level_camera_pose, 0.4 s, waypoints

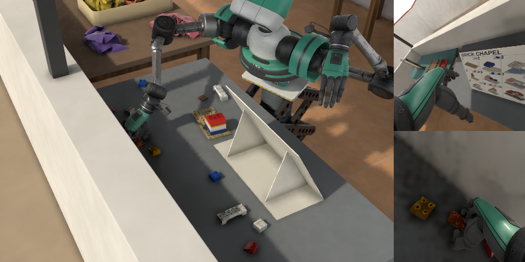R -225 1194 1401, 0 100 1, -82 0 -57, 26, tips 16 18 106, 16 75 107, 6 44 74, -10 40 66, -22 39 59. L 411 852 1248, 0 100 0, 31 0 95, 96, tips 15 12 123, 21 -106 124, 4 -106 125, -13 -107 122, -28 -104 102. Base. Camera 1189, 0 63 78, 100 0 0
R444798600500600501418500443026t500500500i500500500m500500500r500500500l500500500 L603713562500600500531500595096t500500500i500500500m500500500r500500500l500500500 B500500500

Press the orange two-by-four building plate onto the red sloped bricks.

R444799600500600501418501443020t500505500i500495501
